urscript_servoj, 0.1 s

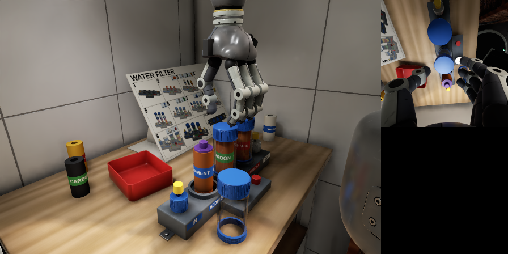R joints -13 22 -5 118 -9 47 152, 519 73 931, 0 0 -100, -93 -38 0, 67, tips 0 -46 176, 30 44 178, 0 44 178, -30 44 178. Torso joints 753. Camera 41 310 1081, 90 -28 -34, -31 -95 -3
servoj([-0.2299, 0.3865, -0.0826, 2.0559, -0.1642, 0.8166, 2.6555])
rq_move(143)
set_thumb([0.000, -0.046, 0.176])
set_index([0.030, 0.044, 0.178])
set_middle([0.000, 0.044, 0.178])
set_ring([-0.030, 0.044, 0.178])
set_torso([0.753])

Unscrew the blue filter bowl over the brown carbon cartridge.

servoj([-0.1926, 0.4232, -0.0382, 2.0671, -0.1710, 0.7576, 2.4755])
rq_move(144)
set_middle([0.000, 0.043, 0.178])
